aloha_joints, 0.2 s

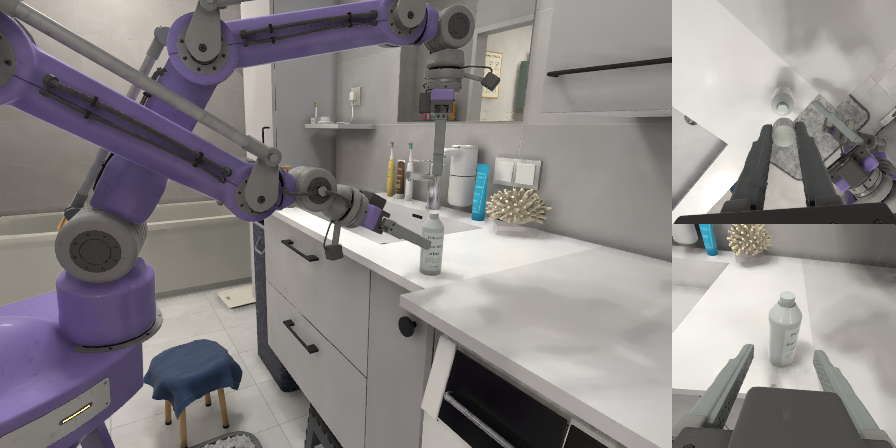R joints -63 39 116 -9 24 3, 330 550 80, 41 79 -46, 89 -46 0, 68. L joints 50 26 73 6 85 149, 356 599 213, 0 0 -100, 32 -95 0, 25. Torso joints 288. Camera 614 -134 283, -54 81 -24, 83 56 1
[0.869, 0.448, 1.277, 0.100, 1.484, 2.594, 0.31, -1.108, 0.687, 2.032, -0.163, 0.414, 0.048, 0.85, 0.288]

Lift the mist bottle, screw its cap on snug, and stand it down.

[0.874, 0.446, 1.277, 0.100, 1.483, 2.593, 0.23, -1.111, 0.690, 2.030, -0.167, 0.414, 0.053, 0.85, 0.288]
